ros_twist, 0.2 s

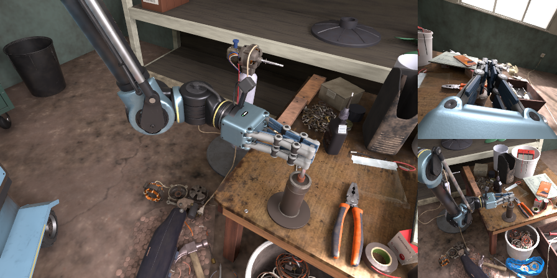R 47 -898 185, -76 -65 -1, -65 76 0, 7. Camera -251 -660 530, 72 -15 -68, -20 -98 0

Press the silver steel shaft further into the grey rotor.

twist: {linear: {x: 0.000, y: 0.000, z: 0.000}, angular: {x: 0.00, y: 0.00, z: 0.00}}
gripper: {position: 0.000}
